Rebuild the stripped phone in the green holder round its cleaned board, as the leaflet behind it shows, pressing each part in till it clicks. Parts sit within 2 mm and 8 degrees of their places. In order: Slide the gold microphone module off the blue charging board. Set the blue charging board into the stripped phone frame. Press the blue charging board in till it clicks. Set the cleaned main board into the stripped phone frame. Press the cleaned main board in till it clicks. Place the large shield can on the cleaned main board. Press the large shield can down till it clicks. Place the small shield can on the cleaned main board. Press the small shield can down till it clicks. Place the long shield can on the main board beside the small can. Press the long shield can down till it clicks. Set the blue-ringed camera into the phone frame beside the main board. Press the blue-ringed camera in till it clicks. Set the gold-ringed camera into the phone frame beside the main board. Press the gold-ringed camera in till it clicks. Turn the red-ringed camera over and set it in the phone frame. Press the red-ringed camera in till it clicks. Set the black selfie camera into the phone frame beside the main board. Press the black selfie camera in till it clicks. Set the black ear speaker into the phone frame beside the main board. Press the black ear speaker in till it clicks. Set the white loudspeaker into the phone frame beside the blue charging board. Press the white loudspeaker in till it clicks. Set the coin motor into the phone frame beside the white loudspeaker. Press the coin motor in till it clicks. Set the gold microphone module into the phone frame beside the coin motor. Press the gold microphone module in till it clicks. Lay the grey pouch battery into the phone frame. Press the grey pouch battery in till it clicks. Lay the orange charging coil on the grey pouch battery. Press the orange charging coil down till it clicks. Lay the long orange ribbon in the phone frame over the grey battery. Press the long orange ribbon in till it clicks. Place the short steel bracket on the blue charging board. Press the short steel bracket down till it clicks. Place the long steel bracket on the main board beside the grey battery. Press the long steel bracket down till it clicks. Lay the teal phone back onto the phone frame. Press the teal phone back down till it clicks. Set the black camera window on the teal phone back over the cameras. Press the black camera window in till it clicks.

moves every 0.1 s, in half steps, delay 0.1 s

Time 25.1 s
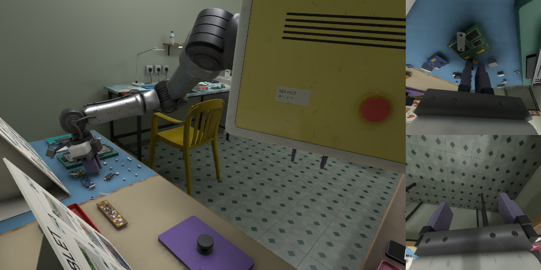C520 R612595465500600500592500461094e673511426 L423602436530595502495500600011e480541473

L502476467500542517500
L502484457502552521500
L501490456505554521500
L501496456506552520500
L501500458508552519500
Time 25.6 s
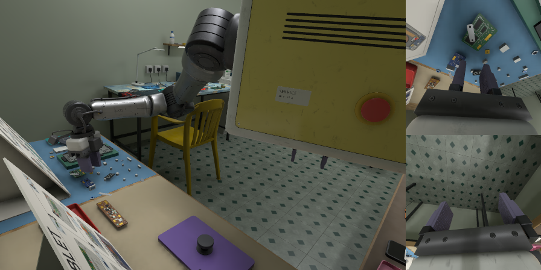C520 R612595465500600500592500461094e673511426 L424597427513599495535500594030e488549470

L502504464508544516500
L503504472508536512500
L499504481506524508500
L499502488503514505500
L501500494501506502500
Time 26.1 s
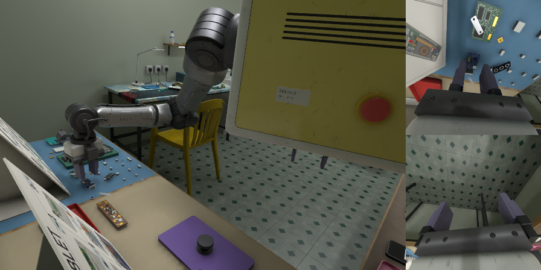C520 R612595465500600500592500461094e673511426 L424598419501600499563500577030e491556465

hold
hold
L498512501
L499522503
L499526503
